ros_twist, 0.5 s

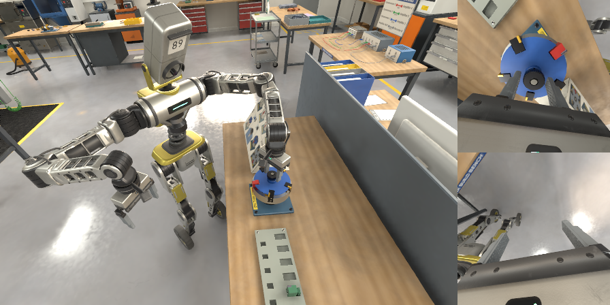R 360 -349 1102, 0 0 -100, 39 -92 0, 110. L 544 98 1043, 0 0 -100, -100 8 0, 51. Base. Camera 865 -388 1688, -57 48 -67, 69 72 -7

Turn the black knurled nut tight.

right_twist: {linear: {x: 0.000, y: 0.000, z: 0.000}, angular: {x: 0.00, y: 0.00, z: 0.00}}
right_gripper: {position: 0.110}
left_twist: {linear: {x: -0.001, y: 0.000, z: 0.000}, angular: {x: 0.00, y: 0.01, z: 0.34}}
left_gripper: {position: 0.001}
cmd_vel: {linear: {x: 0.000, y: 0.000}, angular: {z: 0.000}}
